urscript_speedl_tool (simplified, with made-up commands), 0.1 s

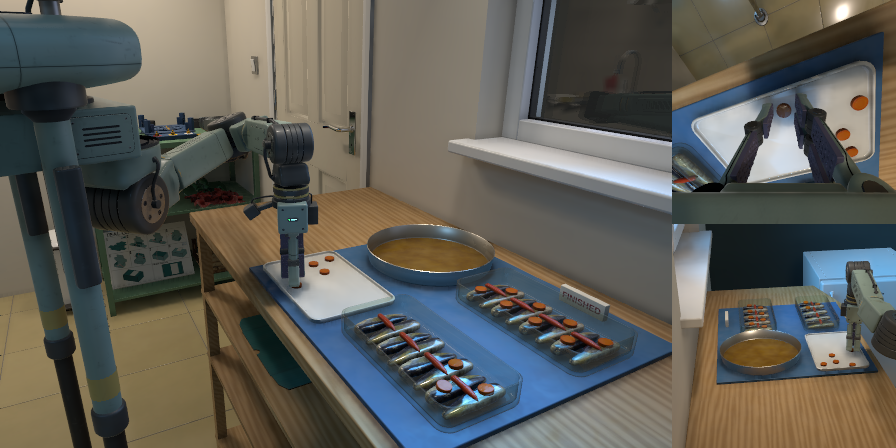R -79 410 868, 0 100 0, -14 0 99, 27. Base. Camera 451, 0 34 94, 100 0 0

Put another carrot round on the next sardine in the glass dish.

speedl(in_tool([-0.003, 0.000, 0.027, 0.00, 0.00, 0.00]), a=5)
rq_move(197)
set_base([0.000, 0.000, 0.00])
